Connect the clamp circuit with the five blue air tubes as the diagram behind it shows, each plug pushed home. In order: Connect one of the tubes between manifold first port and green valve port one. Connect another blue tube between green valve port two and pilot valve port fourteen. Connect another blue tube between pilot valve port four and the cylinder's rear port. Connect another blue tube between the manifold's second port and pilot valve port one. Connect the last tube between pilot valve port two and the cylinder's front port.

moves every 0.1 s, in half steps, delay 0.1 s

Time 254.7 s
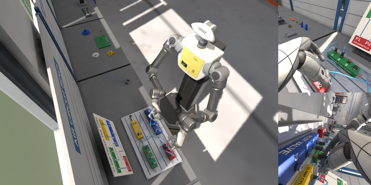C557 R531825392446550432575493434002t518538622i519563624m507549567r489547560e535816527 L558808336443582507514501599015t516471622i518427623m507453580r489457572e656815395

R499498503499500498500t499513495 L463416497490556463500
Rt499513495 L456420498486556465500
Rt499513495 L451422500484558465500
Rt499513495 L449422500481558467500
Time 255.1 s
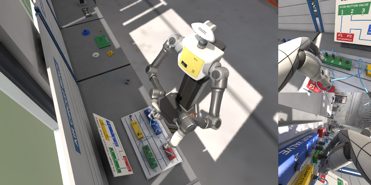C557 R530825392446550432575492434002t518538622i519563624m507549567r489547560e535816527 L550793336472594516552501586015t516471622i518427623m507453580r489457572e648795373

Rt499513495 L446424499478556470500
Rt499513495 L449432500475552475500
Rt499513495 L454442503478546481500
Rt499513495 L463456504482536486500
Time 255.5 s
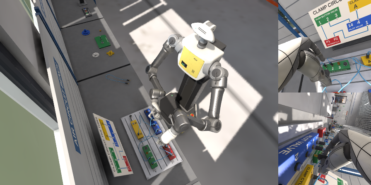C557 R530825392446550432575492434002t518538622i519563624m507549567r489547560e535816527 L541779335495600507579500561015t516471622i518427623m507453580r489457572e636777362

Rt499513495 L475470503486524492500
Rt499513495 L486482503492514497500
Rt499513495
Rt499513495
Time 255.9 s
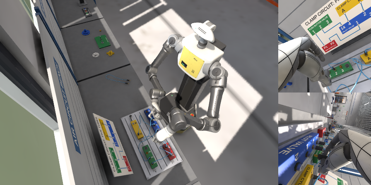C557 R531825392446550432575492435002t518538622i519563624m507549567r489547560e535816527 L537776335500600501586500551015t516471622i518427623m507453580r489457572e632772360

Rt499513495
Rt499513495
R501500504500500504500t499513495
R501504504497500510500t499513495
R501510504495502510500t499513495
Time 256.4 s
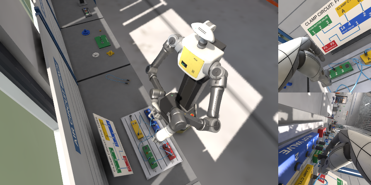C557 R531825392445548432575494435002t518538622i519563624m507549567r489547560e536817527 L537776335500600501586500551015t516471622i518427623m507453580r489457572e633772361

R501512504t499513495
R501512504t499513495
R499510503t499513495
R499510503t499513495
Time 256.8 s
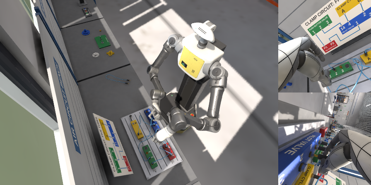C557 R531828392443546432575495434002t518538622i519563624m507549567r489547560e538818528 L537776335499600501586500551015t516471622i518427623m507453580r489457572e633772361

R499512503t499513495
R501516502t499515494i503484492
R501518502t499518493i503482491
R499514503t500521491i504480488
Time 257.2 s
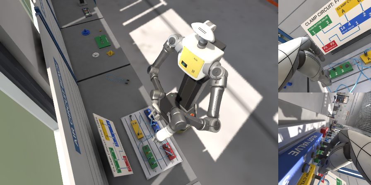C557 R531829392443545431575495434001t518539621i521563624m507549567r489547560e539819528 L537775335499600501586500551015t516471622i518427623m507453580r489457572e633772361

R498514505t500523490i502478487
Rt501526488i499477486
Rt501527487i503476485
R501504502t501527487
